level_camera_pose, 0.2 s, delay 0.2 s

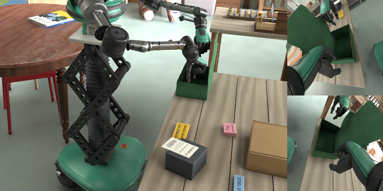R 247 785 1630, -4 100 -1, 59 3 81, 23, tips 15 21 125, 15 73 126, 7 43 74, -10 40 66, -22 39 58. L 307 783 1906, -5 100 3, -16 -3 99, 22, tips 15 -21 125, 16 -73 125, 6 -43 74, -10 -41 65, -21 -39 59. Base. Camera 1710, 1 48 88, 100 -3 0
R562696658496600499559503581023t500500500i500500500m500500500r500500500l500500500 L577696726495600503484497599022t500500500i500500500m500500500r500500500l500500500 B500500500

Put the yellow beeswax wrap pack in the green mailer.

R558694653492600499580507560029t500495500i500505500l500500501 L575693732492600505456492590030t500506500i499494500r500501501
